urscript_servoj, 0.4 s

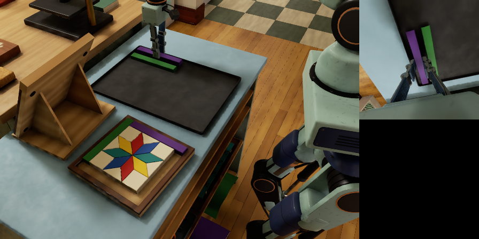R joints 35 60 10 72 -12 48 -7, 564 -302 42, 1 0 -100, 27 96 0, 23. Torso joints 405. Base. Camera 253 678 689, 17 -70 -70, -97 -23 0
servoj([0.6173, 1.0514, 0.1757, 1.2604, -0.2035, 0.8396, -0.1220])
rq_move(213)
set_torso([0.405])
set_base([0.000, 0.000, 0.0000])

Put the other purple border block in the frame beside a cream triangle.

servoj([0.5602, 0.9071, 0.1728, 1.4136, -0.1889, 0.8345, -0.0455])
rq_move(222)
